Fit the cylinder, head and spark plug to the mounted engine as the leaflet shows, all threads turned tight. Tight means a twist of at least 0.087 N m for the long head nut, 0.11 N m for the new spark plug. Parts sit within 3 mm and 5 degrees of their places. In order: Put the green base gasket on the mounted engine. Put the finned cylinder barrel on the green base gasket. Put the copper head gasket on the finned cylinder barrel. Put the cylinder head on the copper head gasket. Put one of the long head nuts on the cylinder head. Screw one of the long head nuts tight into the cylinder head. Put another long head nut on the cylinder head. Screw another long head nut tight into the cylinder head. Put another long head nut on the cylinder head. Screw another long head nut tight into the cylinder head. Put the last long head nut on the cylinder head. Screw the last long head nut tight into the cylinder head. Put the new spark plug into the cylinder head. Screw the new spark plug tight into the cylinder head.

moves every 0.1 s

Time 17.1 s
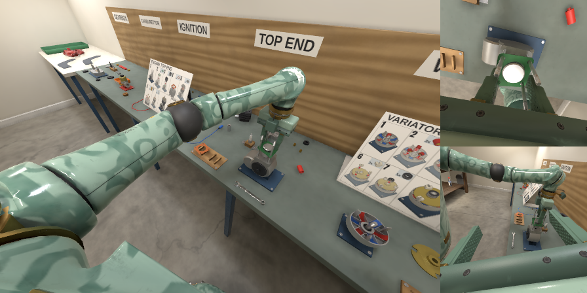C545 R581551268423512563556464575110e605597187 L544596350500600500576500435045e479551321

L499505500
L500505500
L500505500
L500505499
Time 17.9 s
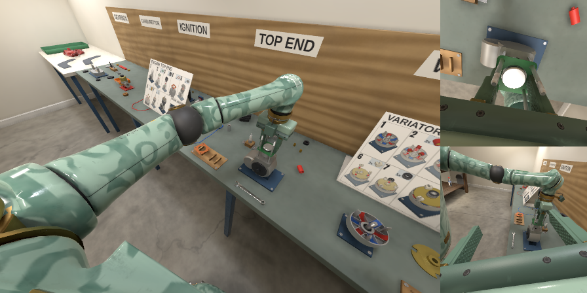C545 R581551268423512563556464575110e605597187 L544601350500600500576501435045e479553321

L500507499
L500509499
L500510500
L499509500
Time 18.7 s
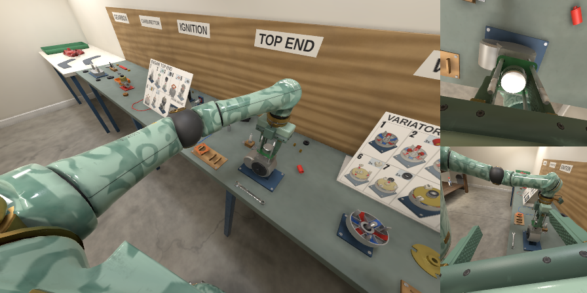C545 R581551268423511563556464575110e605597188 L544603350500600500576500436045e479555320

L499495500
L499494499
L500496499501500499500
L500498501507500494500
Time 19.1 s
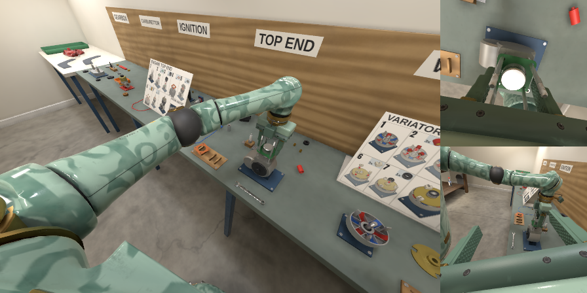C545 R581551268423511563556464575110e605597188 L544602350501600501576500435060e478554321

L501499502515500487500
L500498502522500481500
L501497501526500477500
L501496500525500478500
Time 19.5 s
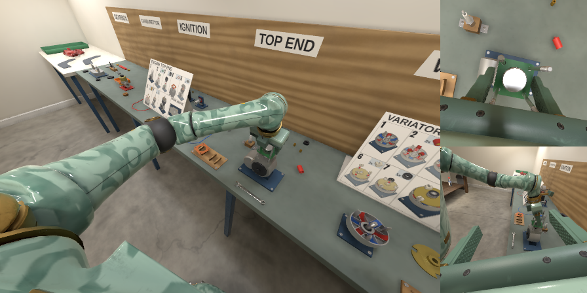C545 R581551268423512563556464575110e605597187 L545601351529589536577501436060e461563324

L501496499521500481500
L501498499512501489500
L501499500504501496500
hold
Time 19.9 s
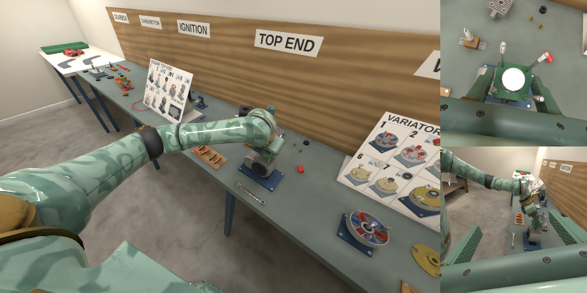C545 R581551268423512563556464575110e605597187 L545600351541577548576500435060e452570323

L500500500
L500500499500500500493
L500502499
L500504499
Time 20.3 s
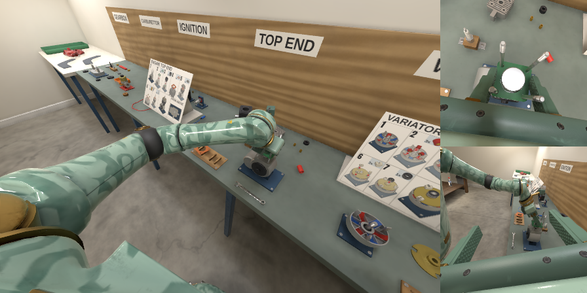C545 R581551268423512563556464575110e605597187 L545600351541577548576500435053e452570323

L500505500
L500505500
L500505499
L500507499
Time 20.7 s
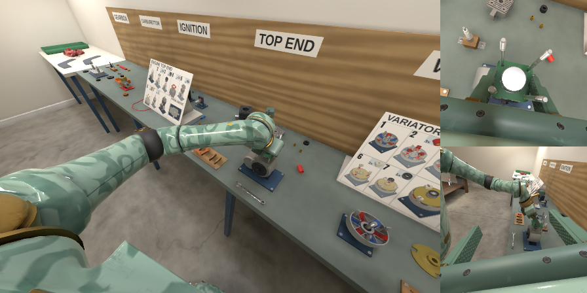C545 R581551268423512563556464575110e605597188 L545602351541577549576500435053e452571322

L500509499
L500510499499500501500
L500510499
L500510499
